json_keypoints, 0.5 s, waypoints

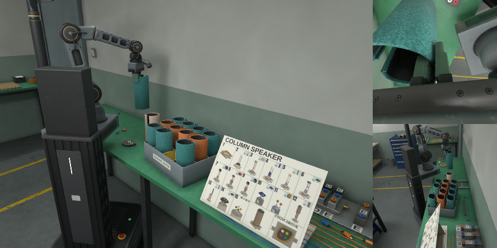R 210 -224 406, 1 1 -100, -96 26 0, 7. Base. Camera -1253 -691 707, 93 10 -36, 12 -99 2
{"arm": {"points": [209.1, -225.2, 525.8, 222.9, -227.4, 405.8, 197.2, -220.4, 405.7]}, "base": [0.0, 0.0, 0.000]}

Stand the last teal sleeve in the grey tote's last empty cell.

{"arm": {"points": [48.1, -347.2, 530.1, 56.9, -351.6, 410.1, 39.4, -341.8, 410.1]}}
